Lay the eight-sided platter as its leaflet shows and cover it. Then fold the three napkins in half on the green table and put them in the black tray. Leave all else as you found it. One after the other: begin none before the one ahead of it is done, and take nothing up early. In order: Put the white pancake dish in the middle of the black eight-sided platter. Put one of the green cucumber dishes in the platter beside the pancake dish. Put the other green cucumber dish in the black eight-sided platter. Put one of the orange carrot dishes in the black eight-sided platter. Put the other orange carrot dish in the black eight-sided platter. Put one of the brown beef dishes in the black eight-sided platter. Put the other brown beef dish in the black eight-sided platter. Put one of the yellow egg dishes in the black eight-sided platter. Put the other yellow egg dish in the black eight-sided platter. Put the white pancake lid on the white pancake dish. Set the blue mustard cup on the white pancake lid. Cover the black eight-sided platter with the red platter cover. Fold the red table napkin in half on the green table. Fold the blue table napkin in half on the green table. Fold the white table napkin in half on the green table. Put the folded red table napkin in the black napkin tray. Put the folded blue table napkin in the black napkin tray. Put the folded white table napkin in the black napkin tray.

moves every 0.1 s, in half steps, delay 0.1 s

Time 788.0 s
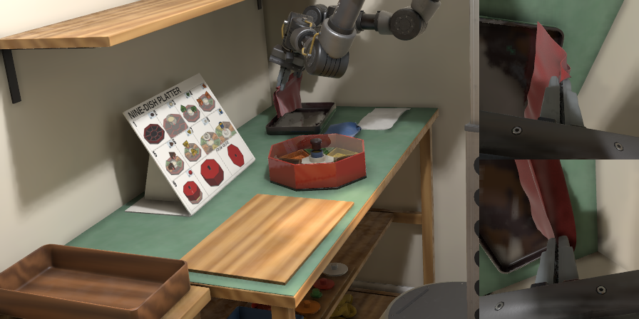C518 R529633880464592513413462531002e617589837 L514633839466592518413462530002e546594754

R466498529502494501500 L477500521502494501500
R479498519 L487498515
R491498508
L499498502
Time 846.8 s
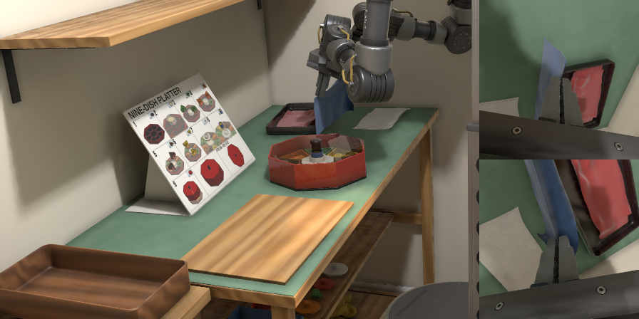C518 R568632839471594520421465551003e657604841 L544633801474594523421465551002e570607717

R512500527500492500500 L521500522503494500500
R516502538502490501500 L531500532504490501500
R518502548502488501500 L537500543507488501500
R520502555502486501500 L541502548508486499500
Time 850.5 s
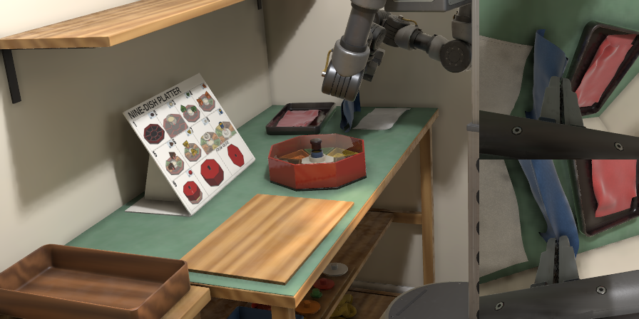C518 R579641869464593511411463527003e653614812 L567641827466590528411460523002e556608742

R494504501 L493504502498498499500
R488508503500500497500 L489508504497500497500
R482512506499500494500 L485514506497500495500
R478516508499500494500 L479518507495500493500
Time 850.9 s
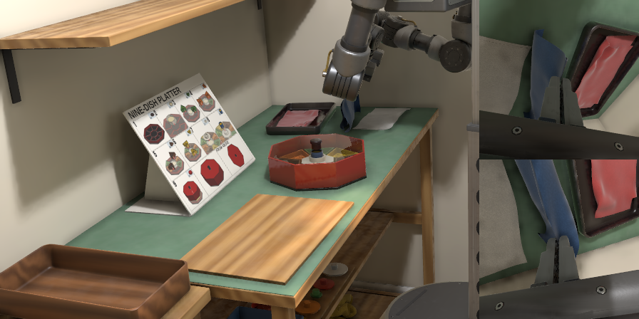C518 R579642869464593511411463527003e652614813 L566642827467590527411460523002e557609742

R475520508498500496500 L475518508495500493500
R475520508498500496500 L474518507494500495500
R474518507498500496500 L474518507494500495500
R473516509499500494500 L474516507494498495500
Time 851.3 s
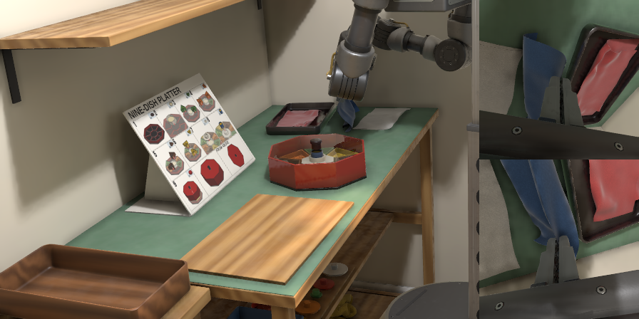C518 R573646871468594510410467527003e649614818 L561646829471593523409466525002e560609742

R471514507499500494500 L473516509495498496500
R470514509498500496500 L470514509495500496500
R467512509498500496500 L466512511497500495500
R465510508498500496500 L466510511497500495500
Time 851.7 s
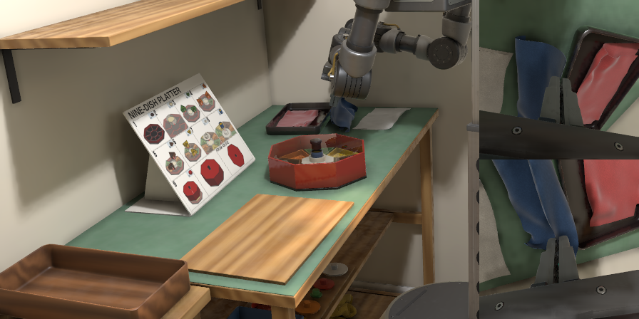C518 R568649872472595509409470528003e644613823 L556649830474594520408469525002e562609744

R467510509 L465510508497500498500
R467510509500498497500 L467508509497500497500
R466508511500500497500 L466508511
R466508511 L466508511498498499500
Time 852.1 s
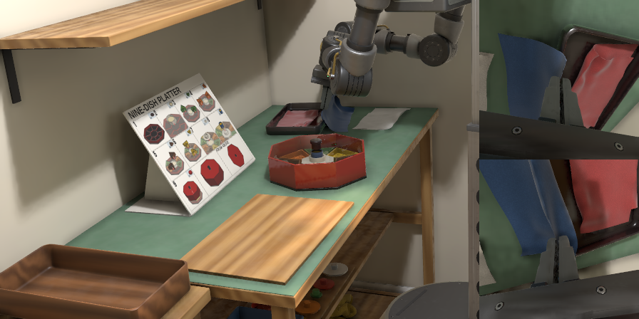C518 R561651875474596508408473528003e638610827 L548651832477596517407473526002e562608747

R466506511 L464506510497500500500
R463504511 L463504511498500499500
R463502511 L463504511498500499500
R464504510 L464504510
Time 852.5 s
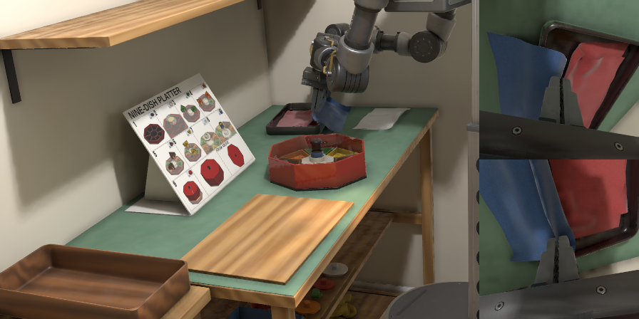C518 R553653877475597508408474528003e631607830 L540653835478596515407474527002e560607750

R464504510 L464502510
R466506511 L464504510498500499500
R466504511 L464506510
R466506511 L466508511
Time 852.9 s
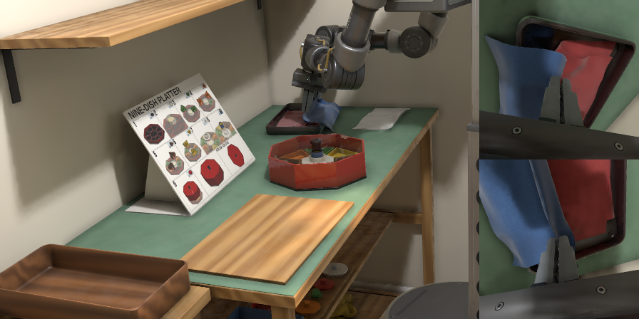C518 R546654879475597508408474528003e625604833 L533654837478597514407475527002e557605753

R467510509 L467512509
R467514509500498503500 L467514509
R470516509 L470516509498500499500
R470518509 L470516509
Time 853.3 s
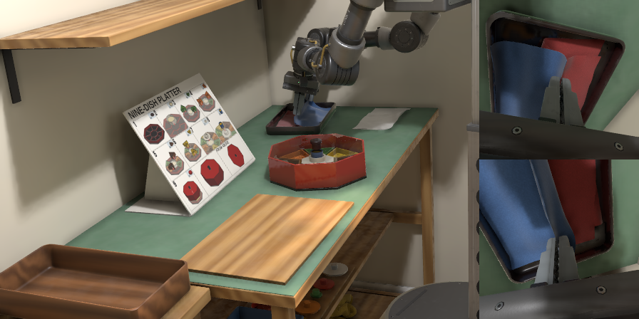C518 R539656881475596508408473528003e618599835 L526656839479597514407476527002e554602756

R470516509 L470516509
R470516509 L471516507501500498500
R474514507 L475514506
R483508505 L483510505
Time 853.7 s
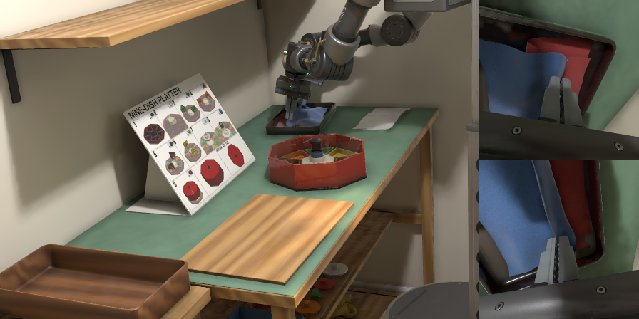C518 R533660883474596507408473527003e612594838 L520659841480597513407477527002e550599760

R490504502 L489504504
R496502502 L496502502
hold
hold
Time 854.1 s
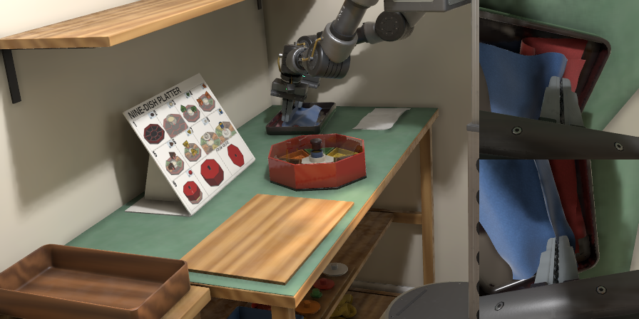C518 R530661884474596508408473527003e609591840 L517661842480597514406477527002e549598761

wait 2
R500500500 L500500500
R499500502 L497500500
R496502502 L496502502
R494504501 L493504502
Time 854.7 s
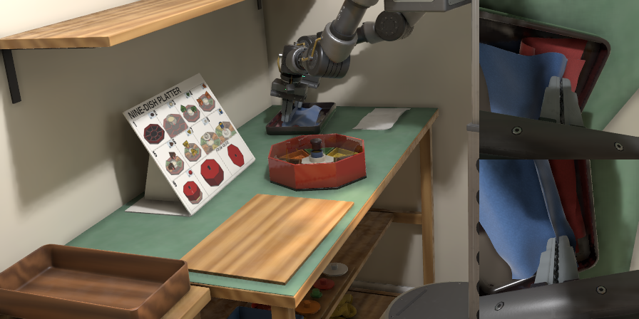C518 R530661884474596508408473527003e609591840 L517661842480597514407477527002e549598761

R492504501500502500500 L493504502
R490504502 L490504502
R492504504 L490504502
R492506504 L492504504
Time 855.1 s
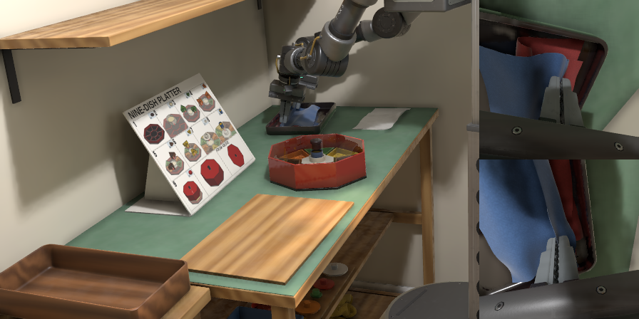C518 R528662884474596508408473528003e607589841 L515662842480597514407477527002e548597762

R492504504 L493504502
R493502502 L493504502
R494502501
L497502500
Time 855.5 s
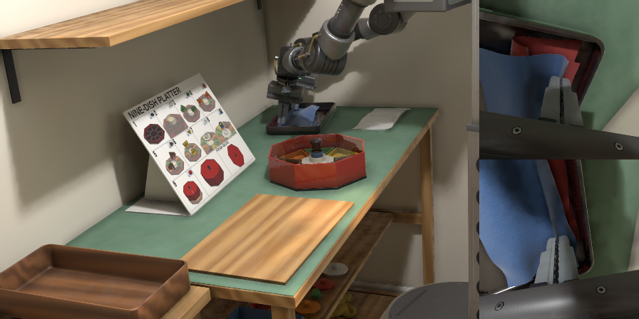C518 R527663885474596508408473528003e605586843 L514663843480597514406477527002e547596763

L499502502
hold
hold
hold
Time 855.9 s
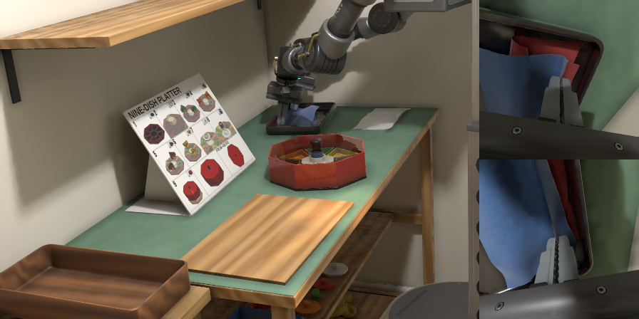C518 R526663885474596508408473528003e604586843 L513663843480597514406477527002e546595763

L500500500498500499510
L500500500498500499504
R500500500500500500507 L500498500500500500507
hold
R500498500502500501514 L501498498500500500509
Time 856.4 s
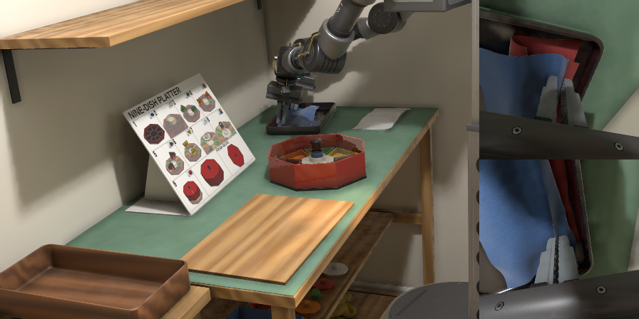C518 R526663885474596508408473528006e604586843 L513663843480597513406477527007e546595764

hold
R500498500500500500507 L500496500500500500507
R499496502
R499496502500500500504 L497496500500500500504
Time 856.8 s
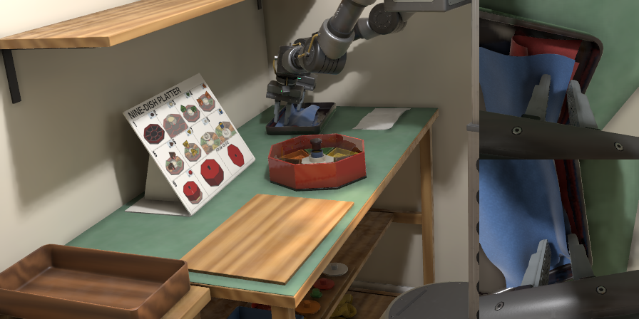C518 R526663885474596508408472528024e604586843 L513663843480597513406477527023e546595764

R497494500 L497496500
R494492501 L494492501
R490488502 L492490501
R490488502 L489486504
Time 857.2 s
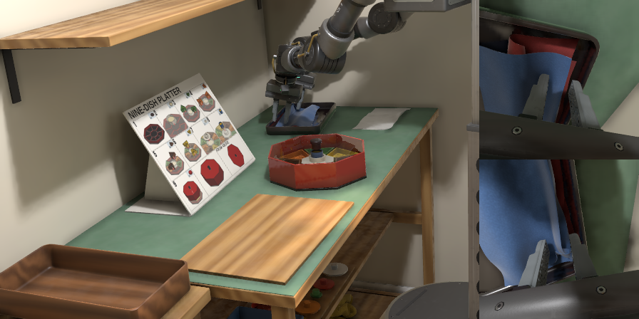C518 R525661885474596508408472528028e604585843 L513661843480597513406477527027e546595764

R492482501 L490482502
R494478501 L493476502
R497468500 L498470499
R501466498 L503466500
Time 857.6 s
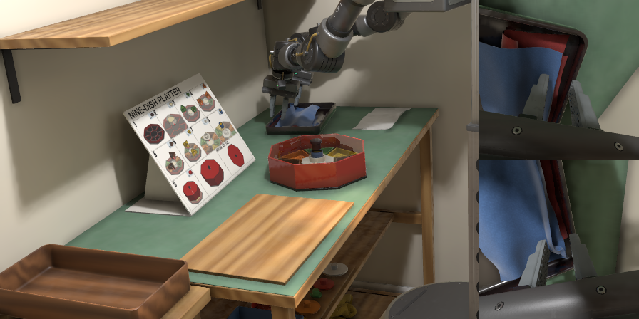C518 R524658886474596508408472528028e603584844 L511657844480597513406477527027e545594764

R503466500 L506466499
R503470500 L503468500
R503476500 L503478500
R501486498 L500486500
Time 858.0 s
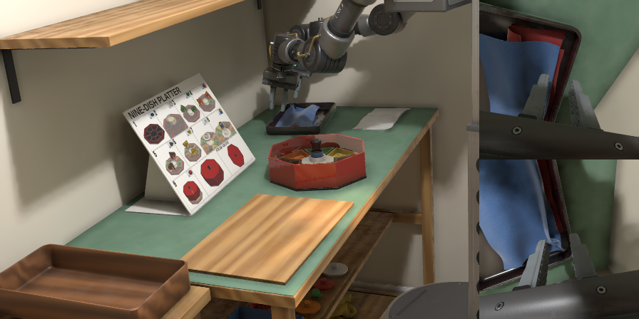C518 R524651886473596508408472528028e604586842 L511651843480597513406477527027e546595764

L500492500
R502498501 L500496500
hold
hold
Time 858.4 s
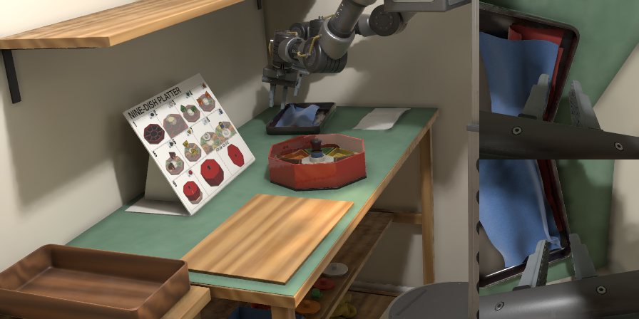C518 R524649886474596508408472528028e605587842 L511649843480597513406477527027e547595764

hold
R498504499
R500508497
R503514497
R504520498
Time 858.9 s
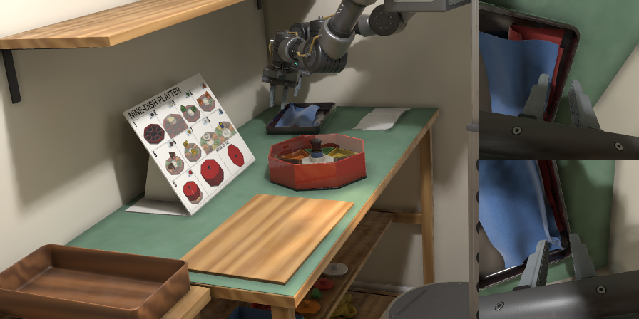C518 R524650886474596508408472528028e605587842 L511649843480597513406477527027e547595764

R504526498500498503500
R503528497
R504528495
R501524498
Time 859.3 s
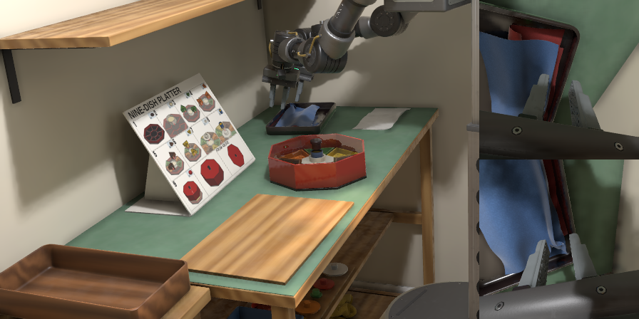C518 R525655885473596508408471527028e605588841 L511649843480597513406477527027e547595764

R501522498
R503520500502500501497
R503516500
R503516500500500500500
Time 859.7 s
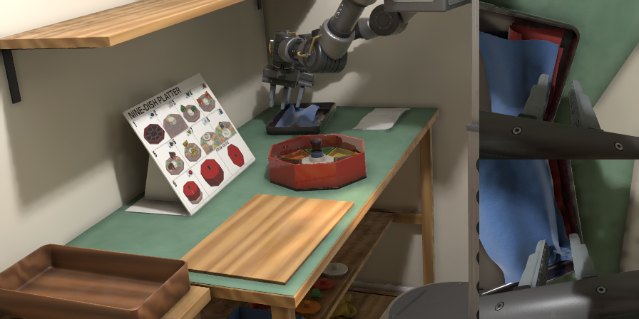C518 R525660885472596508408471527028e605587842 L511649843480597513406477527027e547595764

R500508500500500500495
R500506500
hold
hold
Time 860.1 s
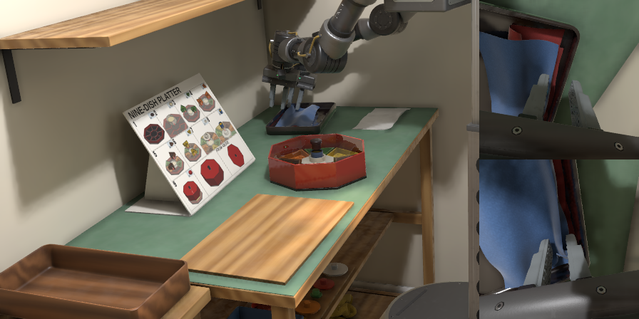C518 R525662885472596509408471527020e605587842 L511649843480597513406477527027e547595764

hold
R500500500500500500494
hold
hold
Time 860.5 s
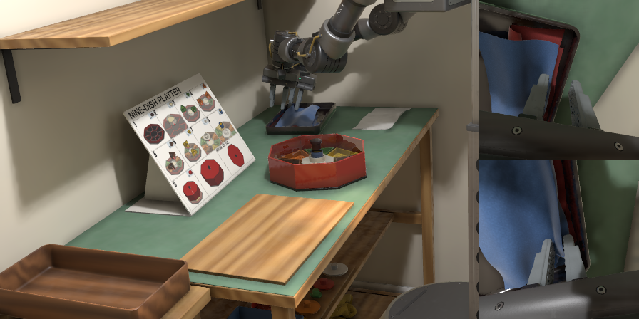C518 R525662885472596509408471527014e604586842 L511649843480597513406477527027e547595764

hold
R501500498500500500495
hold
hold
R500498500
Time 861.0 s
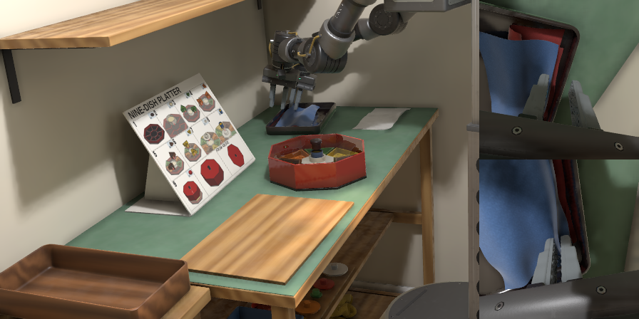C518 R525663885472596509408471527007e605587842 L511649843480597513406477527027e547595764

hold
hold
R500500500
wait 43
R500500500500500500495
hold
hold
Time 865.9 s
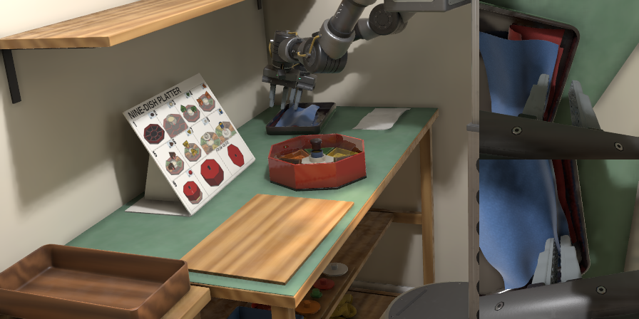C518 R525662885472596509408471527002e604586842 L511649843480597513406477527027e547595764

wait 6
R497498500
R493498502
R490498502500500503500
R489496504
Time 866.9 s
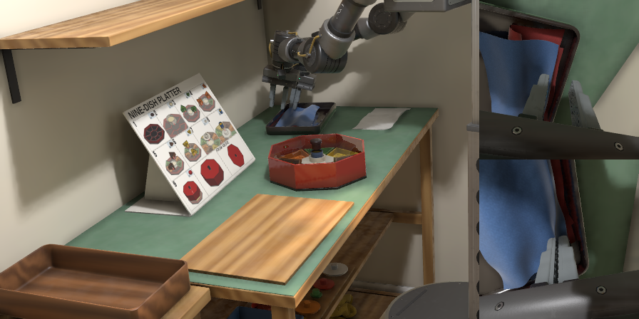C518 R525662885472596509408471527002e604586843 L511649843480597513406477527027e547595764

R488496503500502503500
R486494504
R488498503500500503500
R488496506
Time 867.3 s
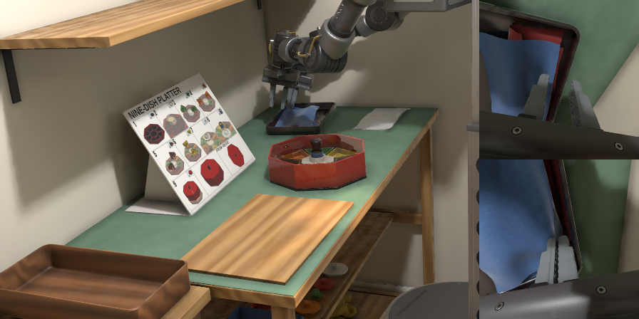C518 R522662886471595509409469528002e602583844 L511649843480597513406477527027e547595764

R489498504
R492496504502500501500
R494498501
hold
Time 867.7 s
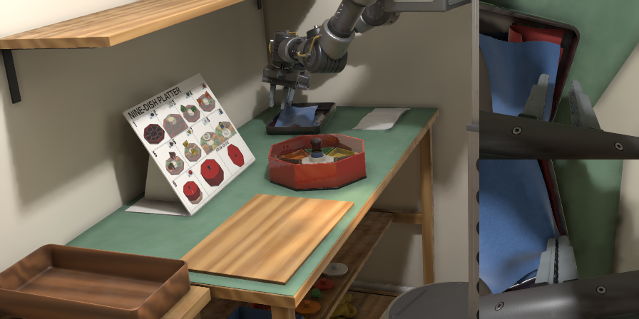C518 R520661887469595509409468527002e600580846 L511649844480597513406477527027e547595764

hold
hold
hold
R499500502500500503500
R496500502
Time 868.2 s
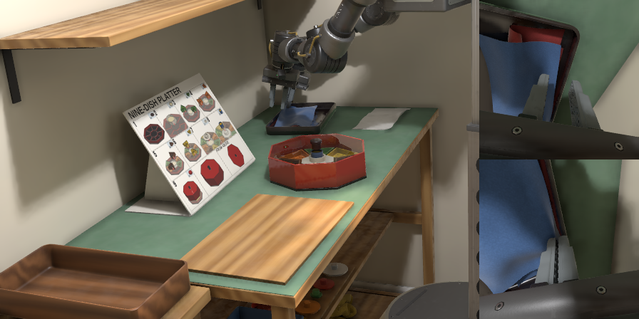C518 R520661886469595510409468527002e599579846 L511649843480597513406477527027e547595764

R496500502502502504500
R495500503502502504500
R494502501501500506510
R493498502501500506505
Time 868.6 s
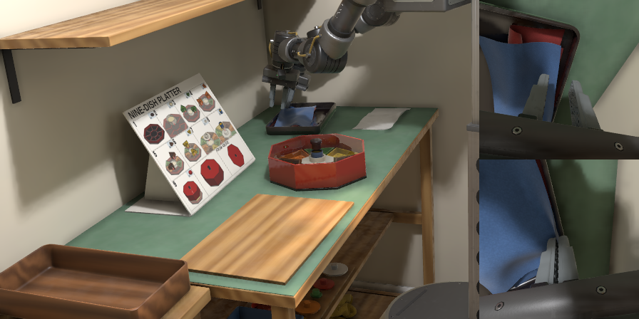C518 R519661887467594511410465527002e600580846 L511649843480597513406477527027e547595764

R496500502502500504507
hold
R500500500500500500508
hold
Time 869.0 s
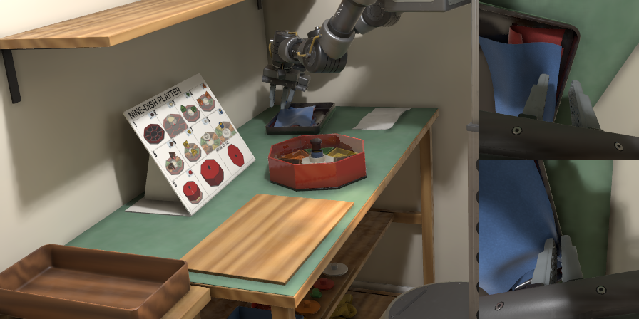C518 R518661887464593511411463527013e600580846 L511649843480597513406477527027e547595764

R500498500500500500503
R501494498
R501490498
R501484498
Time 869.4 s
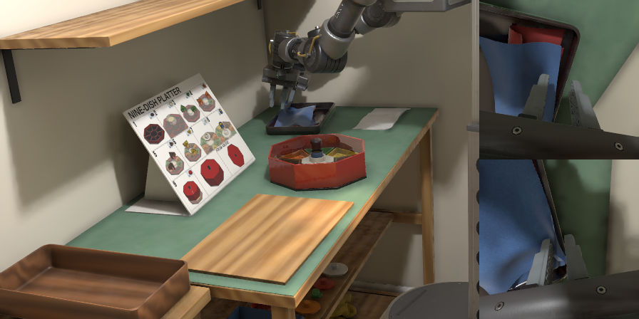C518 R518660887464593511411463527016e600581845 L511649844480597513406477527027e547595764

R503480500500500500503
R506476499
R508474499498500499504e516520493
R511470496500500497500
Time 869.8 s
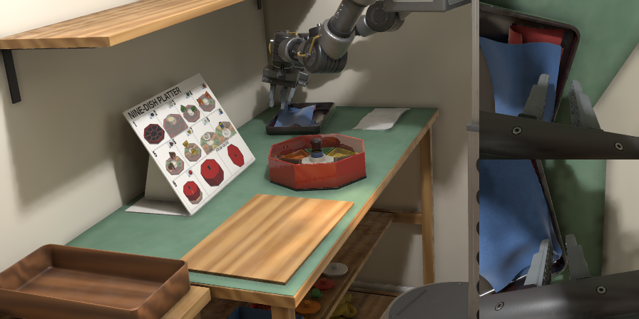C518 R519657887464593511411463527019e602584843 L511649843480597513406477527027e547595764

R517468495500500497504
R515468494500500497500
R515474494498500496500
R511482496
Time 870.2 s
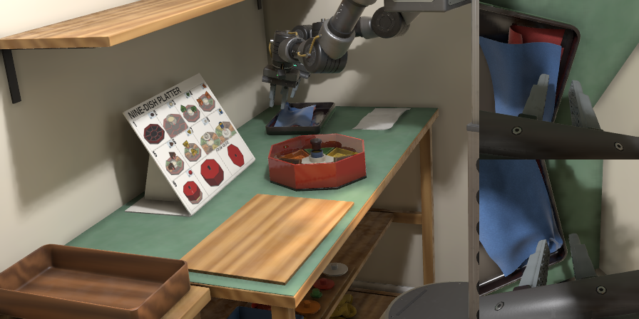C518 R521651886466593511411464527027e606589841 L511649843480597513406477527027e547595764

R507488498
R503494500
hold
hold
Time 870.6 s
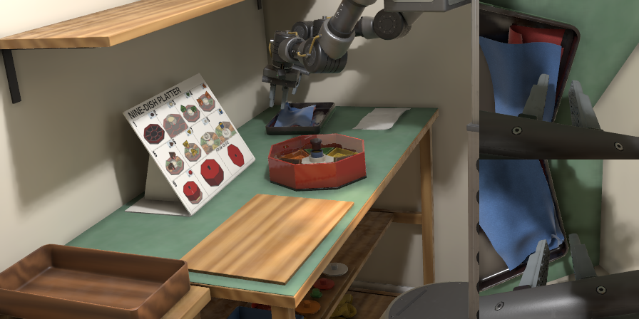C518 R523648886467594510410466528027e607590840 L511649844480597513406477527027e547595764

hold
B496500500
B485500500
R501498498 B473500500
B470500500
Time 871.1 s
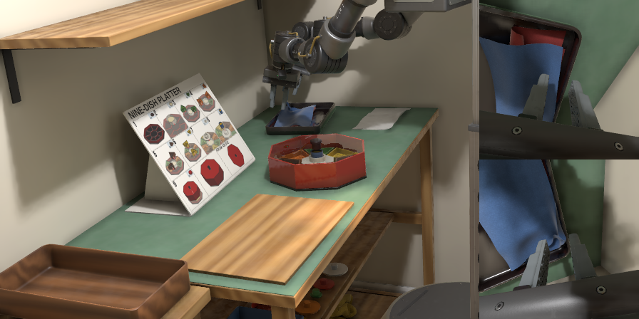C518 R524649885468594510410466528027e609590838 L512650843481597513406478527027e549595763

B480500500
hold
hold
hold
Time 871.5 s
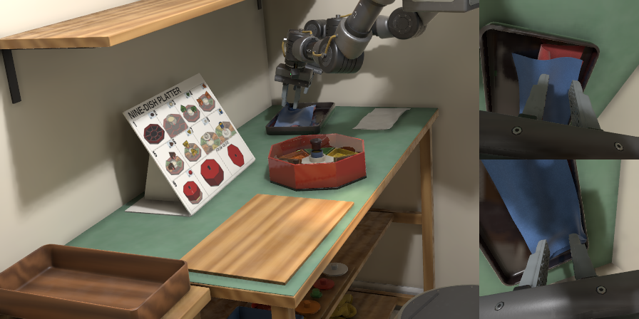C518 R533646877467594511410465527027e615590833 L521648835480597514407477527027e555595757

hold
hold
hold
hold
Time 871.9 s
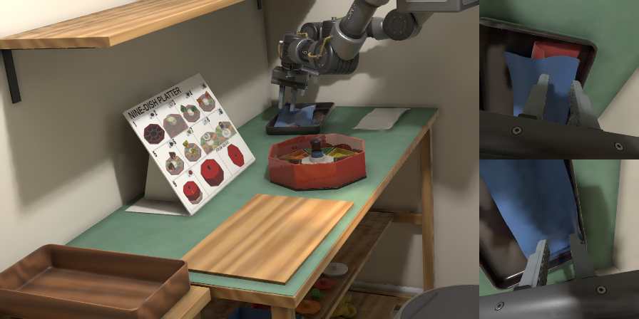C518 R531648879467594510410466528027e615590833 L519650837480597513406478527027e555595757

hold
hold
hold
R508496496 L508496496
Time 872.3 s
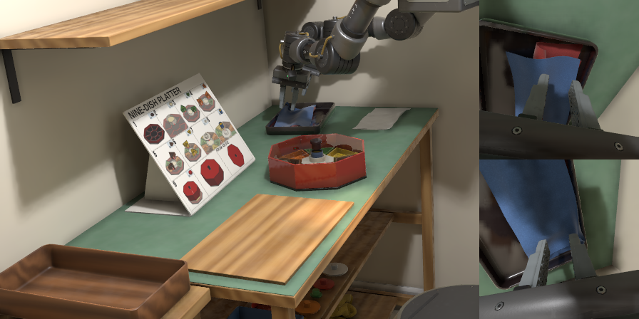C518 R531648879467594510410466528027e615590833 L519650837480597513406478527027e555595757

R518498494500500497503 L514496496
R531500494499502494500 L524500496501502498500
R541502494499504494500 L532502495502504497503
R552502493498504493500 L540500491501504496500
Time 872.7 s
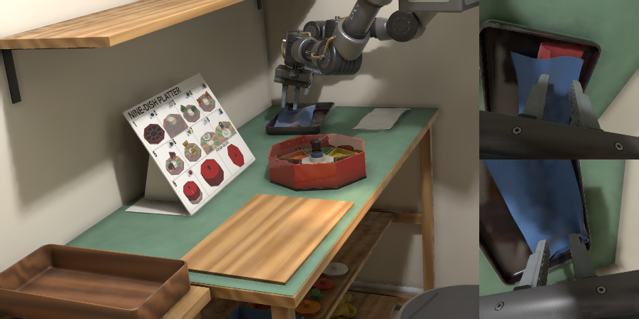C518 R534648878469595510410468528029e617592832 L522649836481597514406478527027e556596757

R560502489499504492500 L547496489501504496500
R564500487500504490500 L550496489501504496500
R564502487499504489500 L550498489502506497500
R563502489498504490500 L549498490504506495500
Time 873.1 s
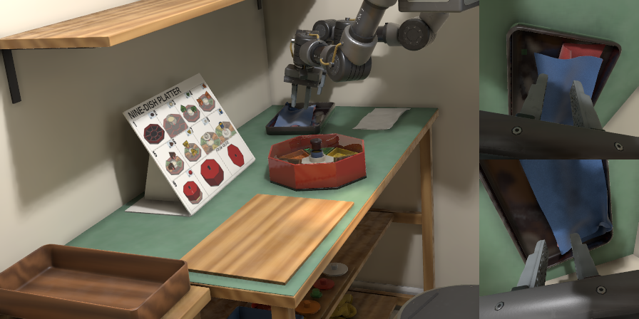C518 R545648876474596510409472531030e625599830 L531649834484598515407480530030e563600754

R557502489498504490500 L546500491502504494500
R537500492 L529500495e516504500
Le494494508
Le483488512
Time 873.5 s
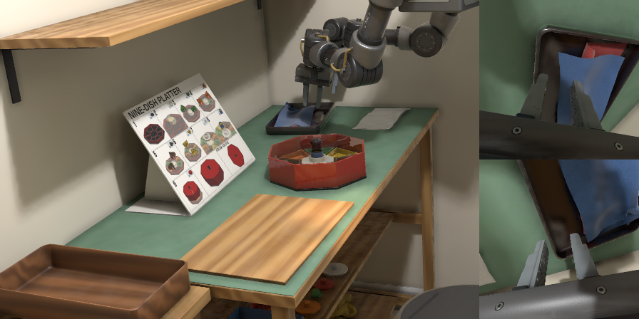C518 R556648874480598510408478533030e633603830 L540648833487598517407482532030e569603752

Le479488514
Le476484517
Le472482516
Le469480516
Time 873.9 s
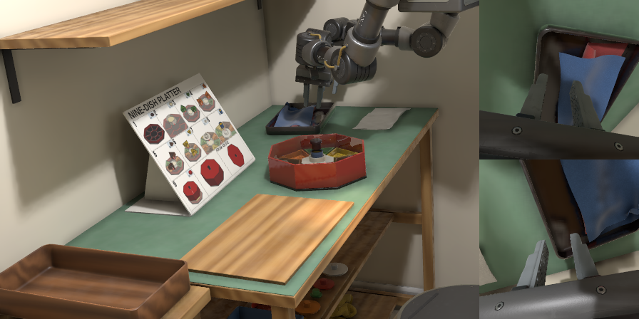C518 R556648874481598510408479533030e633603830 L539649833487598517407482532030e564601754

Le466478514
Le462476516
Le456472513
L500500500e453470511
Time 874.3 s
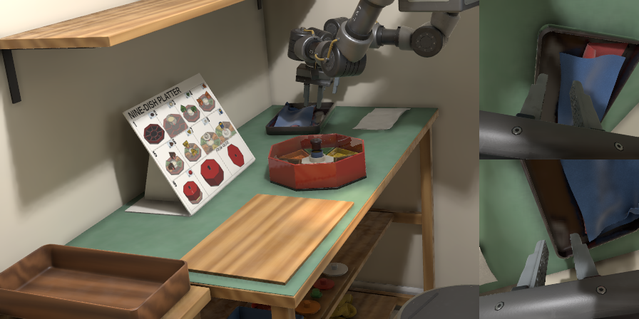C518 R556648874481598510408479533030e633603830 L539649833487598517407482532030e557596757

Le451468510
Le451466507
Le449462506
Le451460507
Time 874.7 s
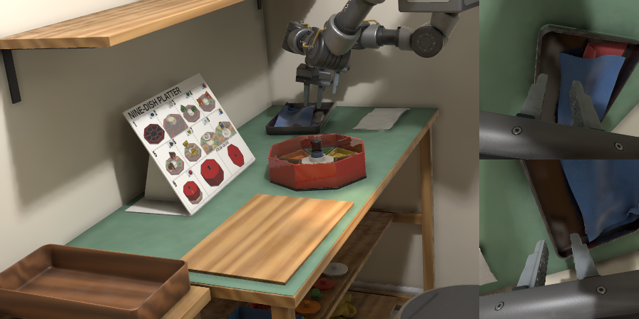C518 R557648874481598510408479533030e633603830 L539649833487598517407482532030e548590759

L500500500500502500500e453458508
Le454456509
Le458454510
Le462452513
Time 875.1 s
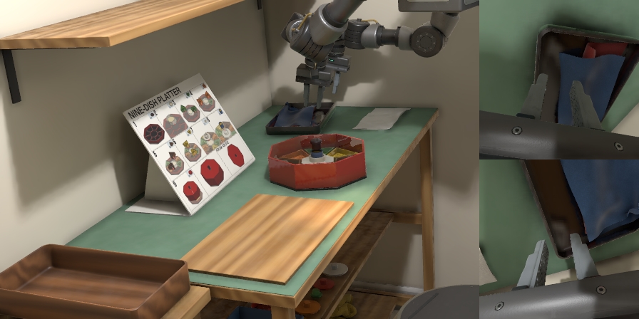C518 R556648874481598510408479533030e633603830 L539649833487598517407482533030e538582760

Le465450515
Le468448518
Le471446520
Le475444521
